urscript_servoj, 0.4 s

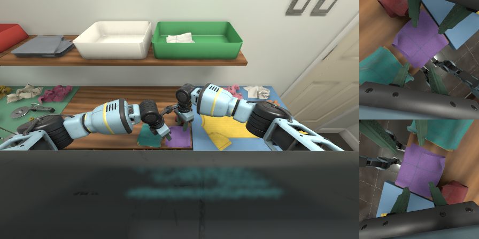R joints 71 10 -82 70 76 -86 -65, 441 -12 871, -18 7 -98, 82 56 -11, 45. L joints 66 32 -84 105 64 -73 18, 384 68 872, 4 -24 -97, -81 -57 11, 45. Torso joints 518. Base. Head 0 54. Camera 82 0 1433, 58 0 -81, 0 -100 0
servoj([1.2437, 0.1674, -1.4375, 1.2299, 1.3263, -1.5006, -1.1275]) # right
rq_move(150) # right
servoj([1.1475, 0.5560, -1.4639, 1.8356, 1.1115, -1.2685, 0.3153]) # left
rq_move(150) # left
set_torso([0.518])
set_base([0.000, 0.000, 0.0000])
set_head([0.0017, 0.9492])

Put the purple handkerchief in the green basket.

servoj([1.2582, 0.2124, -1.4605, 1.2763, 1.3090, -1.4825, -1.3938]) # right
servoj([1.1202, 0.4647, -1.4832, 1.8740, 0.9013, -1.3300, 0.7231]) # left
rq_move(144) # left
set_head([0.0006, 0.9482])
